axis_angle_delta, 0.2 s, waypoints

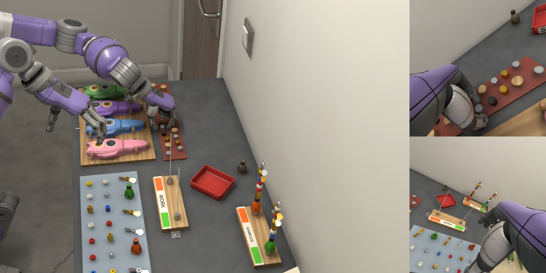R 521 -255 302, 0 0 -100, 100 0 0, 96, tips 15 -12 123, 21 106 124, 4 106 125, -13 107 122. L 669 125 21, 0 0 -100, -97 -26 0, 13, tips 15 -27 124, 15 -66 125, 6 -44 74, -10 -40 66. Base. Camera 828 -1165 1088, -2 76 -65, 100 7 6

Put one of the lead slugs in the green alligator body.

right position: 0.0 0.0 0.0
left position: 0.0 0.0 -0.2; rotation: -0.41 0.07 0.91 0.1; gripper: 1.3; thumb: 0.0 0.0 0.0; index: 0.0 0.0 0.0; middle: 0.0 0.0 0.0; ring: 0.0 0.0 0.0
base: 0.0 0.0 0.0
